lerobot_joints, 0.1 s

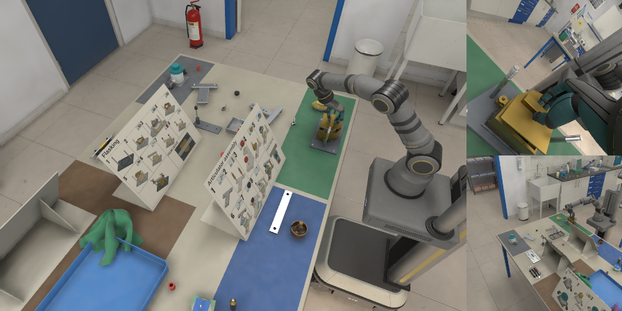R joints 4 38 -28 83 -1 96 149, 380 -197 107, -2 2 -100, -100 1 2, 11, tips 13 27 104, 19 50 106, 4 51 106. Torso joints 516. Base. Camera 418 862 1032, 24 -59 -77, -93 -37 -1
{"j1.pos": 4.0, "j2.pos": 38.4, "j3.pos": -27.9, "j4.pos": 82.7, "j5.pos": -0.9, "j6.pos": 96.3, "j7.pos": 148.7, "grip.pos": 13, "thumb_x.pos": 12.8, "thumb_y.pos": 26.9, "thumb_z.pos": 104.1, "index_x.pos": 18.7, "index_y.pos": 49.5, "index_z.pos": 105.5, "middle_x.pos": 3.5, "middle_y.pos": 50.7, "middle_z.pos": 105.6, "t1.pos": 515.6, "forward.pos": 0.0, "left.pos": 0.0, "turn_left.pos": 0.0}

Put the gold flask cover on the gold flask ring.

{"j1.pos": 5.0, "j2.pos": 39.2, "j3.pos": -27.9, "j4.pos": 82.2, "j5.pos": 0.8, "j6.pos": 96.5, "j7.pos": 149.5, "grip.pos": 0, "thumb_x.pos": 14.9, "thumb_y.pos": 47.9, "thumb_z.pos": 96.1, "index_x.pos": 16.6, "index_y.pos": 34.0, "index_z.pos": 98.6, "middle_x.pos": 3.6, "middle_y.pos": 44.0, "middle_z.pos": 102.5, "t1.pos": 515.7, "forward.pos": 0.0, "left.pos": 0.1, "turn_left.pos": 0.0}
